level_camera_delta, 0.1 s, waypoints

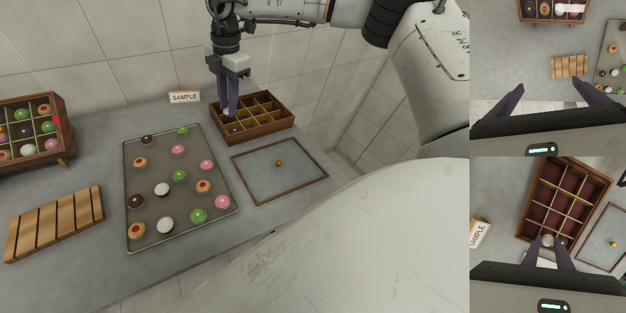R -20 338 485, 0 100 1, 62 0 -78, 34. L -469 208 108, 0 100 0, 83 0 55, 128. Head -33 49. Camera 410, 0 76 65, 100 0 0

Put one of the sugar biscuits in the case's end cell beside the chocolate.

R499501500500499501498 L500500499
